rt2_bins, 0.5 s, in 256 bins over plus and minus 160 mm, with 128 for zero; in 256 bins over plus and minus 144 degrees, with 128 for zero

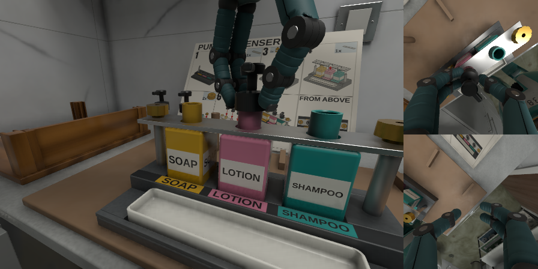R 456 -288 185, 1 0 -100, 41 -91 0, 33, tips 0 -26 145, 12 24 146, -12 24 147. L 391 -33 150, -6 -3 -100, -87 -48 6, 25, tips 0 21 145, 12 -21 146, -12 -21 146. Base. Head 4 17. Camera 201 6 165, 95 6 -30, 6 -100 0

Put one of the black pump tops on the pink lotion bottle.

0 128 128 128 128 128 128 188 128 128 128 128 128 128 128 128 128 130 128 126 129 126 128 235 128 130 129 128 128 128 128 126 128 128 128 128 128 128
